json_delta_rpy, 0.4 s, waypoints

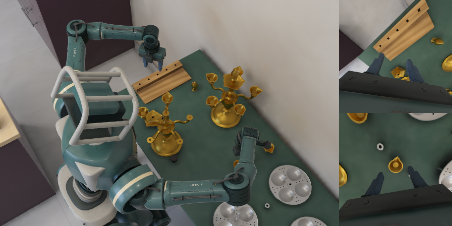R 519 -238 845, -1 -1 -100, -36 -93 1, 65. L 443 318 936, 0 -1 -100, 59 -81 1, 59. Base. Camera -124 -665 2403, 29 43 -86, 83 -56 0

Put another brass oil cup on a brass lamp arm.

{"right": {"position": {"x": -1.0, "y": -0.7, "z": -13.9}, "rotation": {"roll": 0.2, "pitch": 0.2, "yaw": -1.0}}, "left": {"position": {"x": -0.6, "y": -0.7, "z": 0.2}, "rotation": {"roll": 0.2, "pitch": -0.2, "yaw": 0.3}}, "base": {"forward": -0.1, "left": 0.0, "turn_left": 0.0}}
